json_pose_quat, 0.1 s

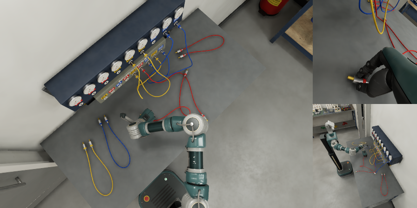R 538 -309 20, 11 -3 -99, 12 -99 4, 10, tips 14 26 126, 24 49 125, 7 52 126, -10 43 56, -22 42 50. Base. Camera 327 -201 1322, 16 -15 -97, -69 -72 0
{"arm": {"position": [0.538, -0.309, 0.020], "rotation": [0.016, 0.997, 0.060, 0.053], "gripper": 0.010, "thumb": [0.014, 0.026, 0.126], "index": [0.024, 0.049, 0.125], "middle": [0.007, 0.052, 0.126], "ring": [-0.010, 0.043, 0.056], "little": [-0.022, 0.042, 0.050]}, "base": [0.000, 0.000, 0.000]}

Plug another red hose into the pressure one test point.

{"arm": {"position": [0.537, -0.309, 0.018], "rotation": [0.016, 0.997, 0.060, 0.051], "gripper": 0.012, "thumb": [0.015, 0.025, 0.126], "index": [0.025, 0.052, 0.126], "middle": [0.007, 0.054, 0.126], "ring": [-0.011, 0.042, 0.056]}}
